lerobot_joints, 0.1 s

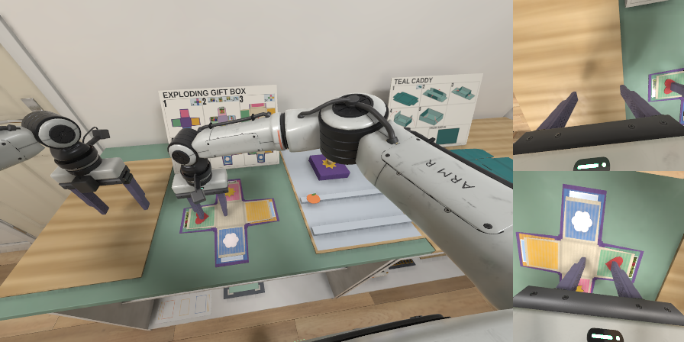R joints 91 -5 -108 67 97 -76 -106, 470 66 21, 1 -3 -100, 4 100 -3, 62. L joints 84 53 -88 89 86 -87 34, 507 314 64, 0 0 -100, -4 -100 0, 104. Torso joints 385. Base. Head -10 45. Camera 150 -15 506, 70 -12 -71, -17 -98 0
{"right_j1.pos": 91.3, "right_j2.pos": -5.4, "right_j3.pos": -108.0, "right_j4.pos": 67.4, "right_j5.pos": 97.2, "right_j6.pos": -75.5, "right_j7.pos": -106.0, "right_grip.pos": 48, "left_j1.pos": 84.3, "left_j2.pos": 52.7, "left_j3.pos": -88.4, "left_j4.pos": 89.0, "left_j5.pos": 86.5, "left_j6.pos": -86.9, "left_j7.pos": 34.3, "left_grip.pos": 81, "t1.pos": 384.5, "forward.pos": 0.0, "left.pos": 0.0, "turn_left.pos": 0.0, "pan.pos": -10.0, "tilt.pos": 45.0}

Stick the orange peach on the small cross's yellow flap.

{"right_j1.pos": 90.8, "right_j2.pos": -5.7, "right_j3.pos": -108.2, "right_j4.pos": 66.8, "right_j5.pos": 97.0, "right_j6.pos": -75.5, "right_j7.pos": -106.2, "right_grip.pos": 48, "left_j1.pos": 84.3, "left_j2.pos": 52.6, "left_j3.pos": -88.4, "left_j4.pos": 88.9, "left_j5.pos": 86.5, "left_j6.pos": -86.9, "left_j7.pos": 34.3, "left_grip.pos": 81, "t1.pos": 384.5, "forward.pos": 0.0, "left.pos": 0.0, "turn_left.pos": 0.0, "pan.pos": -10.0, "tilt.pos": 45.0}
